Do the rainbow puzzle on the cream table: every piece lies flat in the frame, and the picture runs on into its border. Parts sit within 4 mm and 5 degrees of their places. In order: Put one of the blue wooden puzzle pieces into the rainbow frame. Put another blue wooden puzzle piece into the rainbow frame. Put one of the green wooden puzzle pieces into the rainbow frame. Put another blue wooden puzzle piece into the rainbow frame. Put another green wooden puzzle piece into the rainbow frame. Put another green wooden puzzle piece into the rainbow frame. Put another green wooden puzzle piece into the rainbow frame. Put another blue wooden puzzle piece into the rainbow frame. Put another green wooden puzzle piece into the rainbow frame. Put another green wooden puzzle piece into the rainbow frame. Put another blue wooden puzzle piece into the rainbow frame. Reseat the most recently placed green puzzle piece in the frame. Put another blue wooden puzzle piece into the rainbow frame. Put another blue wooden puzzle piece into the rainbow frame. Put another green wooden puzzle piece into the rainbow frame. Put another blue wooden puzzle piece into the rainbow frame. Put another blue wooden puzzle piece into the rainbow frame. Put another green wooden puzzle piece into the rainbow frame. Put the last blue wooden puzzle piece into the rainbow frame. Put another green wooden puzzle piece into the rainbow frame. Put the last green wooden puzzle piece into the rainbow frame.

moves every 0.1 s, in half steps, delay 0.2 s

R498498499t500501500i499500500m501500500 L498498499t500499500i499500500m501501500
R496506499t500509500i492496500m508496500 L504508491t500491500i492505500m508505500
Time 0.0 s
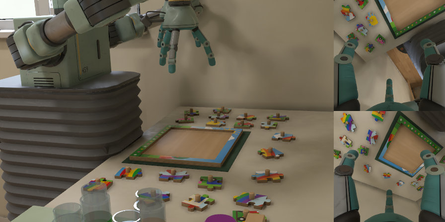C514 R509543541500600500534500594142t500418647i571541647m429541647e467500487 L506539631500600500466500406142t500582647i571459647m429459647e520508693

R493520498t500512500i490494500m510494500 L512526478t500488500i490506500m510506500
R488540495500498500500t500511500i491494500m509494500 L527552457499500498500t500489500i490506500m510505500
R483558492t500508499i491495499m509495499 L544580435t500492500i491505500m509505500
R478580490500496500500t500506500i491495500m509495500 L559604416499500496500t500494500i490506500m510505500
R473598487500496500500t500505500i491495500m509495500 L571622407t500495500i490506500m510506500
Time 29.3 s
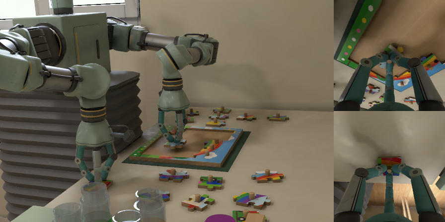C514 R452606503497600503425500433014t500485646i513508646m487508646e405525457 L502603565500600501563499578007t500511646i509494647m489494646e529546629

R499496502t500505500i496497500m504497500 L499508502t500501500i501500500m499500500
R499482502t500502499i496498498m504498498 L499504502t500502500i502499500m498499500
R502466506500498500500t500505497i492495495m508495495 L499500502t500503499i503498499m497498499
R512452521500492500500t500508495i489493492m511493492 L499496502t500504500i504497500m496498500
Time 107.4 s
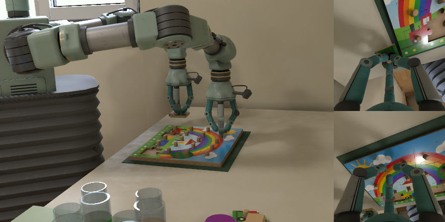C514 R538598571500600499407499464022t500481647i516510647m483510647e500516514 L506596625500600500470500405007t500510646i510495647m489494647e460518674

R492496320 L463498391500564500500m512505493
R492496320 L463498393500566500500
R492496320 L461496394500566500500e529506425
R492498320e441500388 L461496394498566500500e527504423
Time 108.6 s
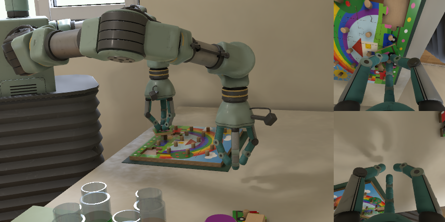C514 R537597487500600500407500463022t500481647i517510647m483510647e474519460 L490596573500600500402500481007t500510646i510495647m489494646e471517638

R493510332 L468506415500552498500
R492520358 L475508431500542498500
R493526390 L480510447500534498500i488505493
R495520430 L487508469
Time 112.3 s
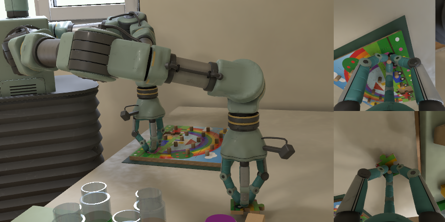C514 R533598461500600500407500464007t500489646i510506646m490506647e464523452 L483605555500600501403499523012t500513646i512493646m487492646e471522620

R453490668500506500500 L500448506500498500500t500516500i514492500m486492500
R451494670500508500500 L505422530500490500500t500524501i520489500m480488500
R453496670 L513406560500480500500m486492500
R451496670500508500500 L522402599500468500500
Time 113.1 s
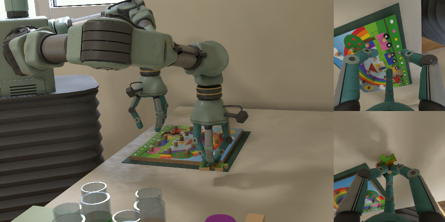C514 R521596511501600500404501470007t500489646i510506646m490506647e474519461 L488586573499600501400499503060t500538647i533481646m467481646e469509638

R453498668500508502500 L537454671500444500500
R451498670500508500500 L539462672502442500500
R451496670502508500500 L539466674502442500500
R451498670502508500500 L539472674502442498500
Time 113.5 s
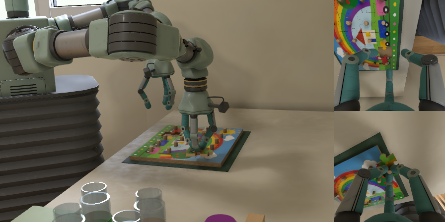C514 R514596537500600499403500474007t500489646i510506646m490506647e486517476 L494579598499600500403499474060t500538647i533481646m467481646e464504660

R453496670502506500500 L539474674500442498500
R453498670500508500500 L537480675500442498500
R453498668 L538484677500442500500
R453500666500508500500e537508661 L537488673500444500500
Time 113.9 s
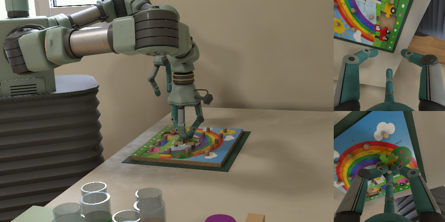C514 R508596559500600500403500477007t500489646i510506646m490506647e496518496 L500575621500600500414500449060t500538647i533481646m467481646e455502676

R455504658 L537490667500446500500
R460510636502506500500 L532492645500452498500
R469512607 L525494617500462498500
R479510569502504500500 L515494575502474498500
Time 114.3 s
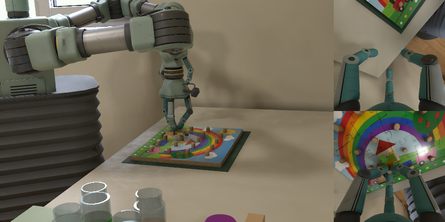C514 R502597584500600499402500481007t500489646i510506646m490506647e501520519 L506574647499600499432499427060t500538647i533481646m467481646e447504687

L508496538502486500500
hold
hold
hold
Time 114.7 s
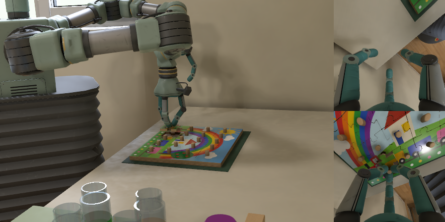C514 R498599596500600500402500483007t500489646i510506646m490506647e502521528 L509573659500600500443500418060t500538647i533481646m467481646e445504690

hold
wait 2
R498498496
R500498494 L498496496
hold
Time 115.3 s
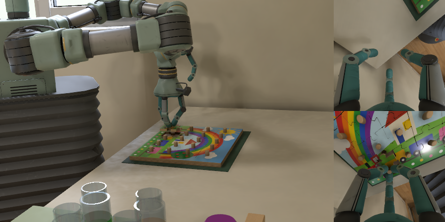C514 R498599596500600500402500483007t500489646i510506646m490506647e502521528 L509573659500600500444500417060t500538647i533481646m467481646e445504689

hold
hold
L498498498
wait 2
R498510498502500496500
R498522498504502494500
R496530498504502494500
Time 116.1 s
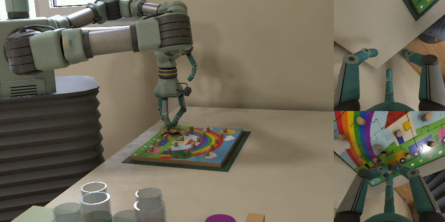C514 R499599595500600500402500483007t500489646i510506646m490506647e502521527 L509573659500600500444500417060t500538647i533481646m467481646e446504689

R498530500
R496524500
R496518500t500506497i493496497m508495496
R498512500t500502499i497499499m503498499
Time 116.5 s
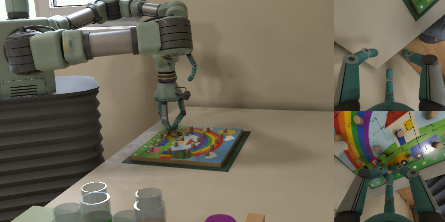C514 R499603595503600501401503483007t500489646i510506646m490506647e502525527 L509573659500600500444500417060t500538647i533481646m467481646e446504689

Rt500499500i501500500m499500500
Rt500498500i502501500m498501500
Rt500497500i503502500m497502500
R498496498t500496500i503502500m496502500
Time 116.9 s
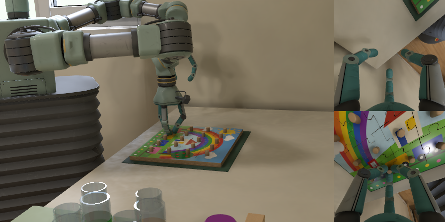C514 R499605595503600502401503483010t500487647i512506647m489506647e502526527 L509573659500600500444500417060t500538647i533481646m467481646e446504689

R498488498i503502500m495503500
R498472498t500489500i512507500m487507500
R498450494t500482500i517510500m483510500
R501426478t500481500i517510500m483510500
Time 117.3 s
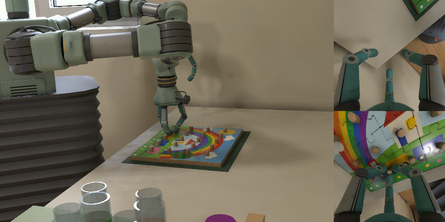C514 R498605595503600502401503483018t500483647i515508646m485508647e502525527 L509573659500600500444500417060t500538647i533481646m467481646e446504689

R506408452
R510402417m495503500
R515404387
R518416363
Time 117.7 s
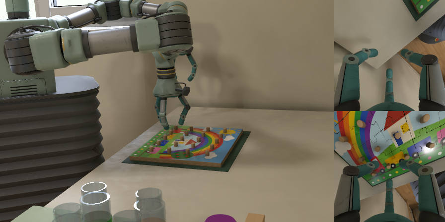C514 R499593590503600502401503483059t500463647i532519646m468519647e501517521 L509573659500600500444500417060t500538647i533481646m467481646e446504689

R522428349498498502500
R521442343
R523452339
R523460337498500502500
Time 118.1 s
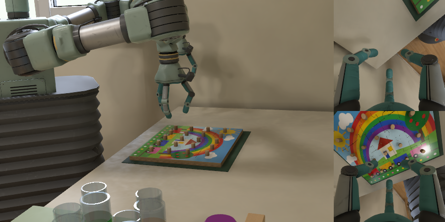C514 R502582572503600502401503483059t500462647i533519646m467519647e496510499 L509573659500600500444500417060t500538647i533481646m467481646e446504689

R523466335498500502500e426488363
R521472335
R521476335498500502500
R521482339
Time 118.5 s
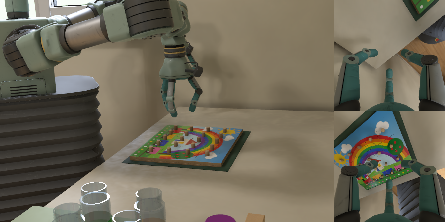C514 R507576544502600501402502483059t500462647i533519646m467519647e485508477 L509573659500600500444500417060t500538647i533481646m467481646e446504689

R521486345498500502500
R518492365
R513494391
R507496432
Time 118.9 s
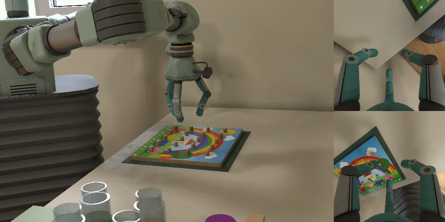C514 R510574523501600501401501483059t500462647i533519646m467519647e472510460 L509573659500600500443500417060t500538647i533481646m467481646e446504689

R502496464
hold
R500496496498500500500
R498498500
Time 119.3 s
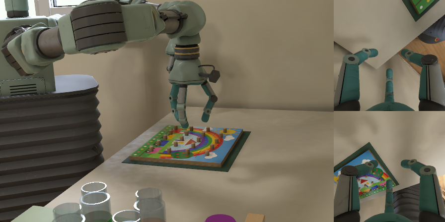C514 R511573512500600501402500483059t500462647i533519646m467519647e467512456 L509573659500600500444500417060t500538647i533481646m467481646e446504689

hold
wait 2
R496496504
hold
R496496504
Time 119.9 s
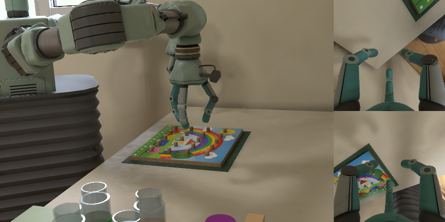C514 R511574511500600500402500483059t500462647i533519646m467519647e467512456 L509573659500600500444500417060t500538647i533481646m467481646e446504689

hold
hold
hold
hold
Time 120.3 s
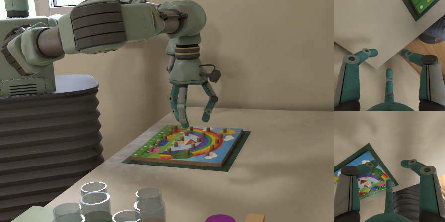C514 R511573512500600500402500483059t500462647i533519646m467519647e468512456 L509573659500600500444500417060t500538647i533481646m467481646e446504689

hold
hold
hold
hold
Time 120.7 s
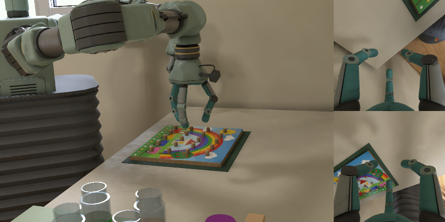C514 R511573512500600500402500483059t500462647i533519646m467519647e468512456 L509573659500600500444500417060t500538647i533481646m467481646e446504689

done
